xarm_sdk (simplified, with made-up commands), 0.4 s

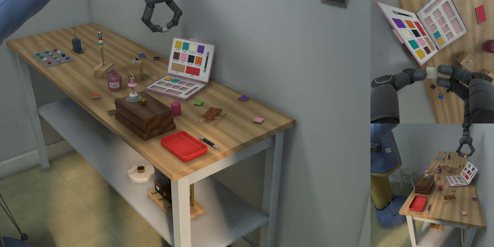R 919 0 189, 11 -5 -99, -95 28 -12, 20, tips 0 -23 159, 15 20 160, -15 20 160. Base. Camera 12 -1457 717, 49 72 -49, 82 -58 -3
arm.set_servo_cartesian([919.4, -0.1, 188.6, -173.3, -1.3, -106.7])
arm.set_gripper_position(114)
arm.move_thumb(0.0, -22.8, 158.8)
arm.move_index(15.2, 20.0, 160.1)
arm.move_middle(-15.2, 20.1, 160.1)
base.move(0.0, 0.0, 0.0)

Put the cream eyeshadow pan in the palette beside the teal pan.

arm.set_servo_cartesian([916.9, -71.6, 142.3, -174.7, 4.2, -130.5])
arm.set_gripper_position(32)
arm.move_thumb(0.0, -18.3, 156.6)
arm.move_index(15.2, 16.0, 158.4)
arm.move_middle(-15.2, 17.4, 158.7)
base.move(0.1, 0.1, 0.1)
